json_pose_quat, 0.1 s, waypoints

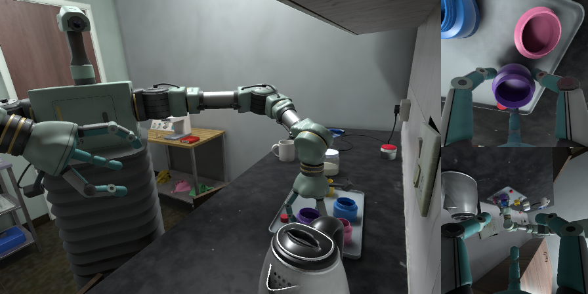R 451 127 309, -25 80 -54, -80 14 58, 84, tips 0 -53 146, 42 24 146, -42 24 146. L 411 583 37, 0 0 -100, 100 -5 0, 67, tips 0 40 147, 37 -21 147, -37 -21 147. Base. Camera 916 201 469, -92 24 -31, 28 96 -8
{"right": {"position": [0.451, 0.127, 0.309], "rotation": [0.119, -0.462, 0.747, 0.463], "gripper": 0.084, "thumb": [0.000, -0.053, 0.146], "index": [0.042, 0.024, 0.146], "middle": [-0.042, 0.024, 0.146]}, "left": {"position": [0.411, 0.583, 0.037], "rotation": [0.001, -0.724, -0.690, -0.001], "gripper": 0.067, "thumb": [0.000, 0.040, 0.147], "index": [0.037, -0.021, 0.147], "middle": [-0.037, -0.021, 0.147]}, "base": [0.000, 0.000, 0.000]}

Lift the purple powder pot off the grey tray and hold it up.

{"right": {"position": [0.452, 0.172, 0.290], "rotation": [0.218, -0.515, 0.631, 0.538], "gripper": 0.087, "thumb": [0.000, -0.052, 0.146], "index": [0.045, 0.026, 0.146], "middle": [-0.045, 0.026, 0.146]}, "left": {"position": [0.411, 0.574, 0.101], "rotation": [-0.060, -0.672, -0.737, 0.037], "gripper": 0.049, "thumb": [0.000, 0.012, 0.136], "index": [0.003, -0.001, 0.131], "middle": [-0.003, -0.001, 0.131]}, "base": [0.000, 0.000, -0.001]}
